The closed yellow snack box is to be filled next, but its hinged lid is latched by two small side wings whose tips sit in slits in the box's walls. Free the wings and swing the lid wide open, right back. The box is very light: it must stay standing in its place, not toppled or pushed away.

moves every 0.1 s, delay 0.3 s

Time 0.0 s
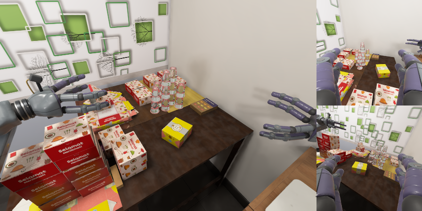C537 R606587354418507557555477581151t522413676i522587676m478587676r478413676e628611217 L438568363571507570571499429151t522588676i522412676m478412676r478588676e392626231

hold
R500498500 L500498500
R500494500e500494500 L500493500e500494500
R500487500e500486500 L500487500e501486499
R500481500e500480500 L500482499e501480499
R500477499e500479500 L500478499e499479501
R500474500e501478500 L500474500e497478503
R500475500e501478501 L500475500e497478503
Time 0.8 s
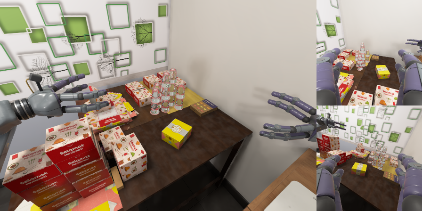C537 R606587354418507557555477581151t522413676i522587676m478587676r478413676e628611217 L438567363571507570571499429151t522588676i522412676m478412676r478588676e392626231

R500480500e500480500 L500480500e500480500
R500482500e499481500 L500481500e501481499
R500481500e500480500 L500480500e501480500
R500479500e500479500 L500480500e500480500
R500480500e500480500 L500480500e500480500
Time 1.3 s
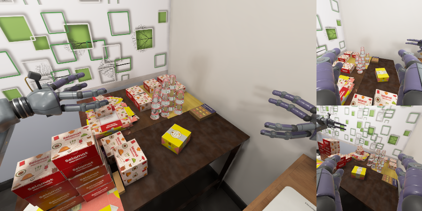C537 R606586354418507557555477581151t522413676i522587676m478587676r478413676e629610217 L438566363571507570571499429151t522588676i522412676m478412676r478588676e391625232

R500480500e500480500 L500480500e500480500
R500481500e500480500 L500481500e501480499
R500480500e499480500 L500481500e501480499
R500480500e499480500 L500480500e500480500
R500480499e500480500 L500479500e500480500
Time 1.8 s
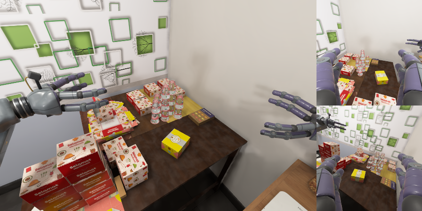C537 R606586354418507557555477581151t522413676i522587676m478587676r478413676e629612217 L438566363571507570571499429151t522588676i522412676m478412676r478588676e391627232

R500481500e500480499 L500481500e501480499
R500485500e499481499 L500485499e503481497
R500491500e499488499 L500491499e503488497
L500497500
hold
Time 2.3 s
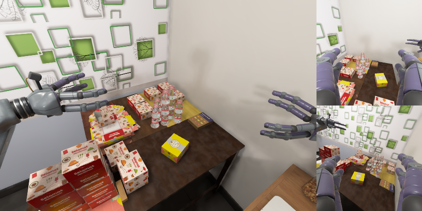C537 R606587354418507557555477581151t522413676i522587676m478587676r478413676e628611217 L438567363571507570571499429151t522588676i522412676m478412676r478588676e392626231

hold
hold
hold
R497503499502500499500 L511501503499500501500
R494507500504500497500 L524504508498500502500
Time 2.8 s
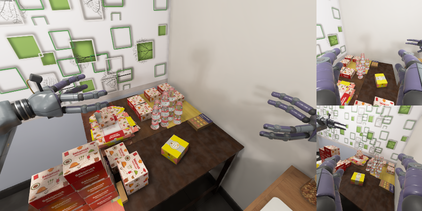C537 R606587354418507557555477581151t522413676i522587676m478587676r478413676e628611217 L438568363571507570571499429151t522588676i522412676m478412676r478588676e392626231

R491511501506500495500 L536511513494499505500
R489514501508499494500 L542518516490499509500
R487515501508499494500 L543524515489499510500
R487515501508499495500 L542527514489499510500
R488514500508499495500 L541528514489499510500
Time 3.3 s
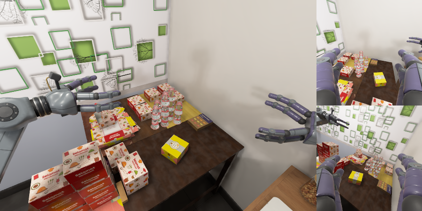C537 R602592354419507558552466578151t522413676i522587676m478587676r478413676e626614216 L452573368569519570571498430151t522588676i522412676m478412676r478588676e383619237

R489514500508500494500 L539528514490500510500
R490513501507500495500 L534527512491500509500
R491511500506499495500 L529525510491499508500
R492509500506499496500 L526522509492499507500
R494506500504500497500 L518516506495499505500
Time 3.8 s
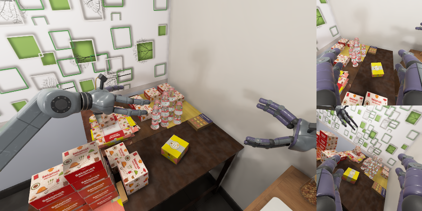C537 R595600355419507558547449572151t522413676i522587676m478587676r478413676e621620215 L475590376562546563572497431151t522588676i522412676m478412676r478588676e368599258

R496504500502500498500 L511510504497500503500
R497503499502500499500 L509507502497500502500
R497503500502500499500 L507507503497500502500
R497503500502500499500 L506508504498500503500
R497503500502500498500 L508508504498500503500
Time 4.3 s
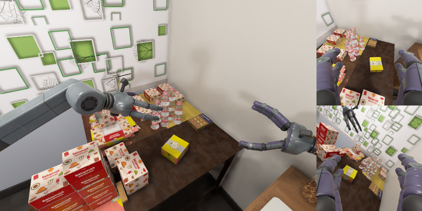C537 R592604355419506558544442568151t522413676i522587676m478587676r478413676e618622214 L484598379558556560574497432151t522588676i522412676m478412676r478588676e364579273

R498503500 L508508503497499502500
R497503500501500499500 L508508503497499502500
R496505500503499498500 L511512504497500503500
R494507500504499497500 L517517506495500505500
R493509501505500497500 L522522508493499506500
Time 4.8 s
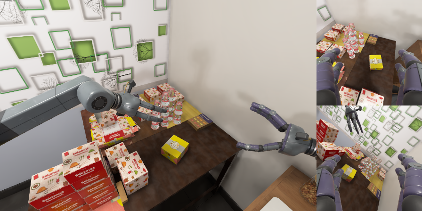C537 R591605355419507558542438566151t522413676i522587676m478587676r478413676e617623214 L488603381554561557574497433151t522588676i522412676m478412676r478588676e367579281

R492511501506500496500 L525526509493499507500
R490513500507499495500 L529533510491499509500
R488514500508499494500e494504497 L532538511490499510500
R488515501508500494500 L533540511489499510500
R488515501508500494500 L531541511489498510500
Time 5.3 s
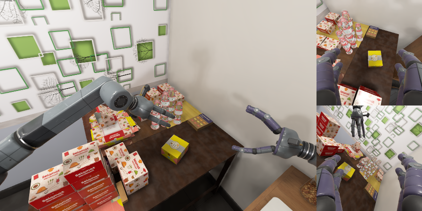C537 R587611355419506558537429560151t522413676i522587676m478587676r478413676e614626213 L499617385546574549575497434151t522588676i522412676m478412676r478588676e384597296

R488515500508499494500 L529542510490498510500
R488514500508499494500 L527543510490498511500
R488514500508500494500 L526544510490498511500
R488514500508500494500 L524543509492499509500
R489513500507499495500 L520540507495499505500
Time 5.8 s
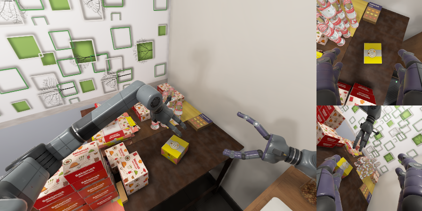C537 R579620355419506558527416547151t522413676i522587676m478587676r478413676e609629212 L517643391526591531578499437151t522588676i522412676m478412676r478588676e410605312

R491510500506499496500 L515534505498499502500
R493508500504500497500 L509527503
R495505500503500498500 L505518502500500500500
R497502500 L502508501
hold
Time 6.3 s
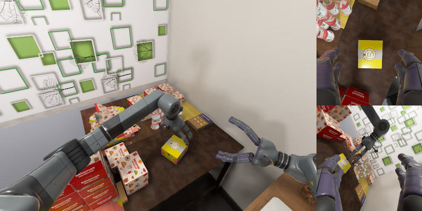C537 R574626355419506558520409537151t522413676i522587676m478587676r478413676e604632211 L525663394519595524578500438151t522588676i522412676m478412676r478588676e426608317

hold
hold
hold
hold
Rt500514506i500493503m500493503r500507503
Rt500552512i500479508m500479508r500521508 L500500500
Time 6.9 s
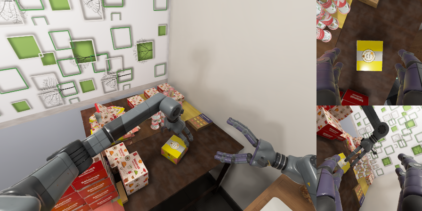C537 R574626356419506558519409536151t522413676i522587676m478587676r478413676e604632212 L526664395519595524578500438151t522588676i522412676m478412676r478588676e427608317

Rt500588505i500441511m500441511r500559511
Rt500607481i500434508m500434508r500566508
Rt500581472i500447502m500447502r500553502
Rt500542478i500474499m500474499r500526499
Rt500523485i500491499m500494499r500506499
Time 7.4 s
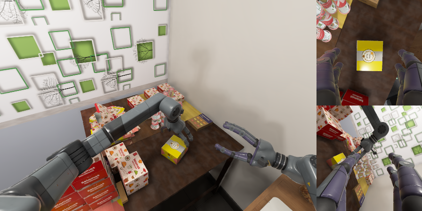C537 R574626356419506558519409536018t522502683i522539688m478539688r478461688e604632212 L526664395519595524578500438151t522588676i522412676m478412676r478588676e427608317

Rt498512491i500482497m500498498r500502498
Rt493503496i500473486m500494487r500506486
Rt486486501i500472464m500493465r500507465
Rt481477501i500479447m500501453r500499453
Rt485476503i500483455m500505460r500495461
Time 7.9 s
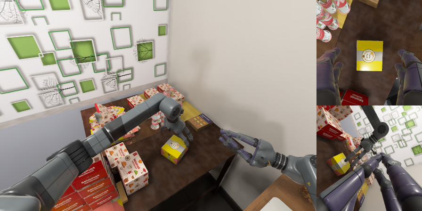C537 R574626356419506558519409536000t520524674i522534687m478510683r478490683e604632212 L526664395519595524578500438151t522588676i522412676m478412676r478588676e427608317

Rt494488500i500498475m500506476r500494476
Rt497494499i500505495m500503493r500497494
Rt499498500i500502496m500502495r500498495
Rt500500499i500500495m500501497r500499497 L500501500t500497500i500503500m500503500r500497500
Rt500500501 L500509500t500495500i500505500m500505500r500495500
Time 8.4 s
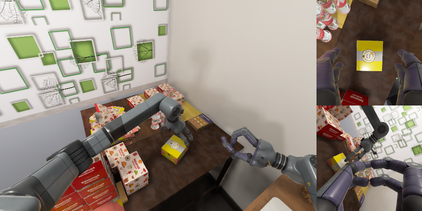C537 R574626355419506558519409536000t501499675i522514636m478513633r478488633e604632212 L526664395519595524578500438151t522588676i522412676m478412676r478588676e427608317

Rt500501500 L500520499t500495500i500505500m500505500r500495500
Rt500501500 L500530498t500495501i500507502m500507502r500493502
Rt500501500i500499499 L501535499t500501500i500501500m500501500r500499500e504511492
Rt500500501 L500537499t500497501i500508502m500508502r500492502e505512491
L500537498t500501499i500498499m500498499r500502499e504511492
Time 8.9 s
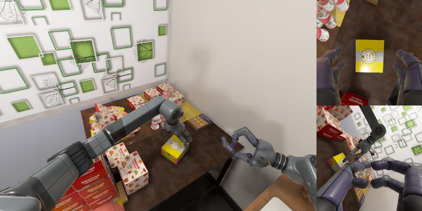C537 R574626356419506558519409536000t500500675i522514631m478513630r478487630e604632212 L526674394519595524578500438142t522581676i522420677m478420677r478580677e428610316

L500533498
L500528499
L500521501
L500516500
L500508499
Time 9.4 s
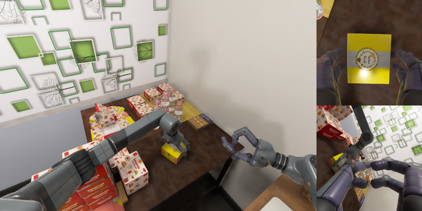C537 R574626355419506558519409536000t500500676i522514630m478513630r478487630e604632211 L526690394519595524578500438144t522582676i522419676m478419676r478581676e431615312

hold
L500500500
hold
Lt500496501i500502500m500502500r500498500
Lt500488500i500510500m500510500r500490500
Lt500487500i500511500m500511500r500489500
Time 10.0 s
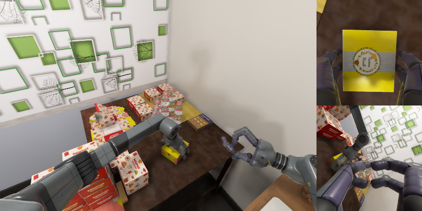C537 R574626356419506558519409536000t500500676i522514630m478513630r478487630e604632212 L526695394519595524578500438144t522582676i522419676m478419676r478581676e432616312

Li500511500m500511500r500489500
Lt500496500i500511500m500511500r500489500
Lt500497500i500511500m500511500r500489500
Lt500505500i500502500m500502500r500498500
Lt500497501i500512501m500512501r500486501
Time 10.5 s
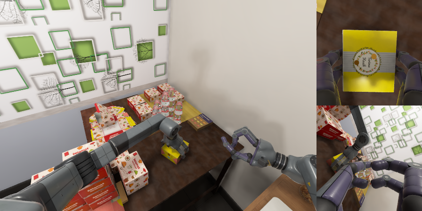C537 R574626356419506558519409536000t500500676i522514630m478513630r478487630e604632212 L526695394519595524578500438117t522569676i522433676m478433676r478568676e432616312

Lt500487502i500522501m500522501r500474501
Lt500484502i500528500m500528500r500469500
hold
Li500527500m500527500
hold
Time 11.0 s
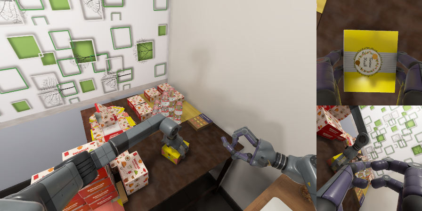C537 R574626355419506558519409536000t500500676i522514630m478513630r478487630e604632212 L526695394519595524578500438112t522568677i522436676m478436676r478567676e432616312

Lr500471500
hold
L500499500
L500490500
L500478499
L501466498499497499500
L502458497498493498500e495494503
L503457496496482496500
L504462495493471494500
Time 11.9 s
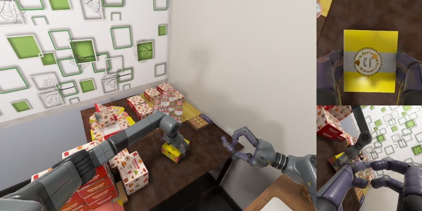C537 R574626355419506558519409536000t500500676i522514630m478513630r478487630e604632211 L526686393519595524580499439112t522568677i522436676m478436676r478567676e429614313

L505465495492465493500
L506465494492463492500
L507465492492463492500e511504499
L507466491492464493500e513505499
L509467490492464493500e514503500
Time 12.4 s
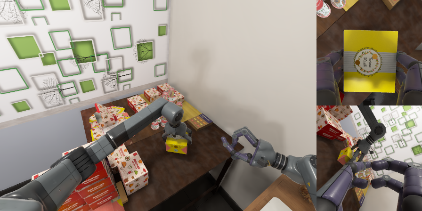C537 R574626355419506558519409536000t500500676i522514630m478513630r478487630e604632211 L529663390518596523598482496112t522568677i522436676m478436676r478567676e430613314

L509468489493463493500e510495505
L511468487493463493500e505487511
L511469486493464493500e504483514
L512470485493464493500e506485512
L513472484493464493500e507484512
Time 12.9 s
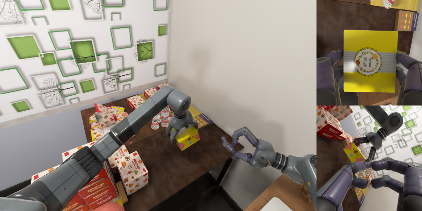C537 R574626356419506558519409536000t500500676i522514630m478513630r478487630e604632212 L534645384516596522573473563112t522568677i522436676m478436676r478567676e436612316

L514476483493466493500e505481514
L513480484494470494500e505483512
L510485487495477496500e505486509
L509490490496483497500e506492505
L505495494498490498500
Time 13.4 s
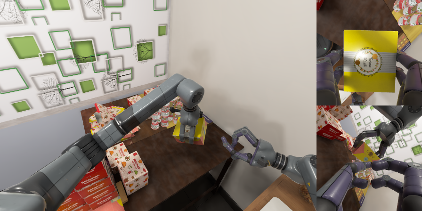C537 R574626356419506558519409536000t500500676i522514630m478513630r478487630e604632212 L540632376515597521523476594112t522568677i522436676m478436676r478567676e438603322

L502498497
hold
hold
R494501503
R487503507
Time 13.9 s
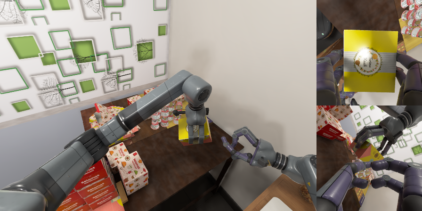C537 R574626356419506558519409536000t500500676i522514630m478513630r478487630e604632212 L543629373514597520506479598112t522568677i522436676m478436676r478567676e440601324

R483504509
R483504509
R485504507
R488503505
R491503503
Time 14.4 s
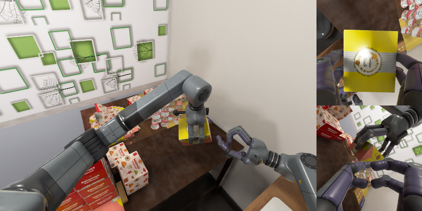C537 R567628359419506558519409536000t500500676i522514630m478513630r478487630e602634214 L543629373514597520506479598112t522568677i522436676m478436676r478567676e440601324

R493502502
R495501501
hold
Rt500497502
hold
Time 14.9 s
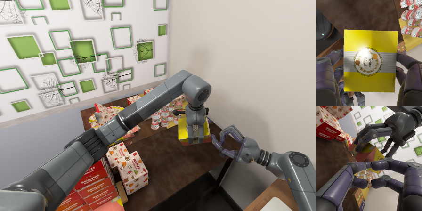C537 R563629361419506558519409536000t500502675i522514630m478513630r478487630e601635215 L543630373514597520506479598112t522568677i522436677m478436676r478567676e440601324

R498500501t500496502
R499497504
R499494508t500495502
R499494510
R498494510t500496502
R498495509
R498494508
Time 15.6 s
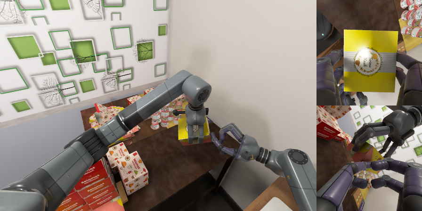C537 R563627364419506558519409536000t500500676i522514630m478513630r478487630e601634218 L542630374514597520506479598112t522568677i522437677m478437677r478567676e440601324

R498495506
R499497504 Li500523499m500523499
R500498503t500501500
R501497502t500502500
R501497502t500503499
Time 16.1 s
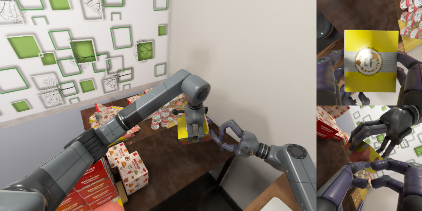C537 R564625366419506558519409536000t500496677i522514630m478513630r478487630e602634221 L542629374514597520504479598112t522569677i522438677m478438677r478568676e440601324

R501497502t500505498
R502496502
R502496501t500507497
R503496501t500508497 Lm500523500r500468501
R503496501t500509496
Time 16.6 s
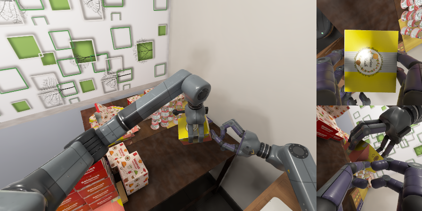C537 R565625366419506558519409536000t500495678i522514630m478513630r478487630e602634221 L543629374515597520504479598113t522569677i522438677m478438677r478568676e440601324

Rt500510496
Rt500501499
R500500500t500497501 Li500526500m500526499r500470500
hold
R500500499
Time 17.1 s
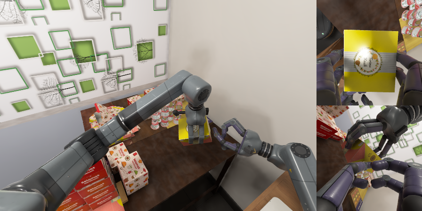C537 R566623366419506558519409536000t500504675i522514630m478513630r478487630e603633221 L543630373514597520506479598112t522568677i522436677m478436677r478567676e440601324

R501502495500500501500
R502504490
R501507486
R499509487
R495508492
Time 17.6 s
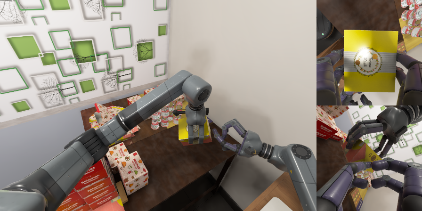C537 R566624364419505558520409536000t500501676i522514630m478513630r478487630e602634219 L543630373514597520506479598112t522568677i522436677m478436677r478567676e440601324

R492505498
R492504502
R494502503
R496498505
R497495508t500498501
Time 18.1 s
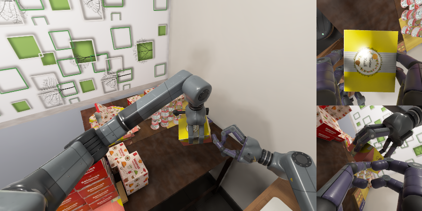C537 R564628361419505558520409536000t500501676i522514630m478513630r478487630e600635215 L543629373514597520506479598112t522568677i522436677m478436677r478567676e440601324

R498494510
R498494510t500497502e505497510
R498494510t500497502
R498494510500500500500
R497495507 Li500524499m500523499
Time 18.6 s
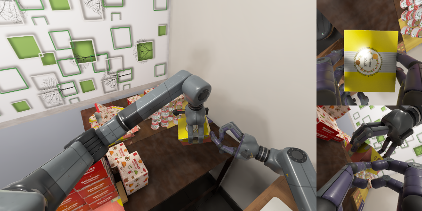C537 R563626364419505558520409536000t500501676i522514630m478513630r478487630e601634219 L542629374514597520505479598112t522569677i522437677m478437677r478568676e440601324

hold
Rt500501499
hold
hold
R498498504t500502499
R499497504
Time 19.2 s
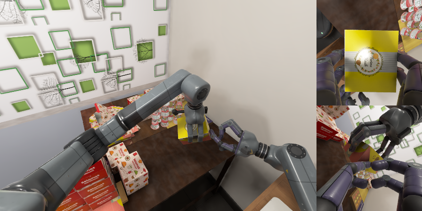C537 R563625366418506557519409537000t500498677i522514630m478513630r478487630e602634221 L542629375514597520503479598113t522570677i522438677m478438677r478569676e440601324

R500496504t500503499
R500496503
R501496503t500505499
R501496503t500506498
R502496502
R502496502t500507497
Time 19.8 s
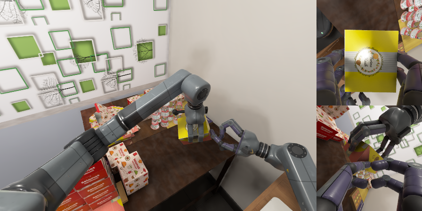C537 R564624366418506557519409537000t500497677i522514630m478513630r478487630e603633221 L542629374515597520504479598113t522570677i522438677m478438676r478569676e440601324

R502496502t500508496
R502495502t500509496
hold
Rt500509496
R500497503
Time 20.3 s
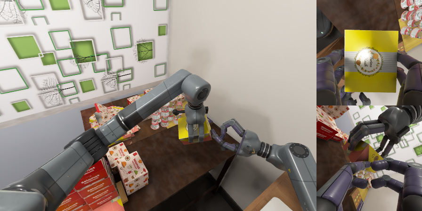C537 R565624366418506557519409537000t500497677i522514630m478513630r478487630e603633221 L543629374515597520504479598113t522570677i522438677m478438676r478569676e440601324

hold
hold
Rt499507497
R499497502 Li501522499m501522500r501468500
R500500497
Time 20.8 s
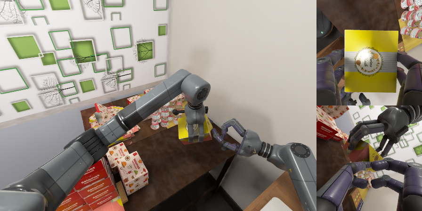C537 R566624366418506557519409537000t500500676i522514630m478513630r478487630e603633221 L543629374515597520504479598113t522570677i522438677m478438676r478569676e440601324

R501504492t500507497
R503506487t501508497
R505507483501500500500 Li501524499m501524499r501468500
R509504485510500495500t501495502 Lm501525499r501469500
R512499489520500488500t500491503
